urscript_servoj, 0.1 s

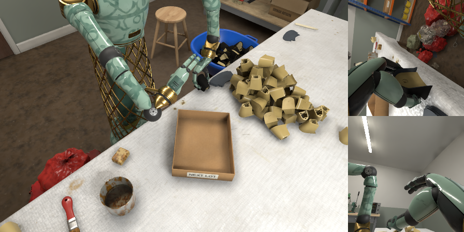R joints 71 8 43 17 62 -100 -86, 435 -12 247, -41 89 -18, 43 36 83, 68, tips 13 -1 104, 18 80 105, 3 80 105. L joints 100 4 -14 98 -78 54 -32, 376 162 24, 41 -2 -91, 13 99 4, 38, tips 13 -13 105, 18 -65 106, 4 -62 106. Torso joints 684. Camera 852 -473 716, -47 45 -76, 69 72 0
servoj([1.2410, 0.1346, 0.7520, 0.2980, 1.0821, -1.7484, -1.4941]) # right
rq_move(40) # right
set_thumb([0.013, -0.001, 0.104]) # right
set_index([0.018, 0.080, 0.105]) # right
set_middle([0.003, 0.080, 0.105]) # right
servoj([1.7480, 0.0664, -0.2515, 1.7180, -1.3693, 0.9434, -0.5564]) # left
rq_move(134) # left
set_thumb([0.013, -0.013, 0.105]) # left
set_index([0.018, -0.065, 0.106]) # left
set_middle([0.004, -0.062, 0.106]) # left
set_torso([0.684])

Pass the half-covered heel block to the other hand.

servoj([1.2404, 0.1339, 0.7522, 0.2960, 1.0822, -1.7486, -1.4930]) # right
servoj([1.7512, 0.0660, -0.2527, 1.7199, -1.3712, 0.9438, -0.5547]) # left
rq_move(182) # left
set_index([0.018, -0.058, 0.106]) # left
set_middle([0.004, -0.058, 0.105]) # left
